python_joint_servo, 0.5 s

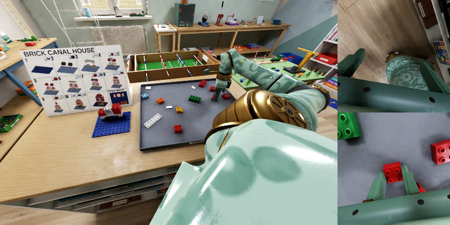R joints 126 126 -104 102 -140 118 -74, 219 -647 823, 0 1 -100, 20 -98 -1, 31. L joints 30 44 -40 121 86 -123 92, 396 239 666, 0 0 -100, 0 -100 0, 110. Torso joints 196. Base. Head -58 46. Camera 175 -68 1229, 37 -59 -72, -85 -53 0
right.servo_j([2.203, 2.203, -1.813, 1.783, -2.449, 2.056, -1.298])
right.gripper.move(0.031)
left.servo_j([0.519, 0.771, -0.690, 2.117, 1.507, -2.151, 1.614])
left.gripper.move(0.110)
torso.move(0.196)
base.move(0.000, 0.000, 0.000)
head.move(-1.012, 0.803)

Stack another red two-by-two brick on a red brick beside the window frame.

right.servo_j([2.166, 2.143, -1.749, 1.894, -2.430, 2.129, -1.204])
right.gripper.move(0.019)
left.servo_j([0.520, 0.770, -0.691, 2.116, 1.508, -2.151, 1.614])
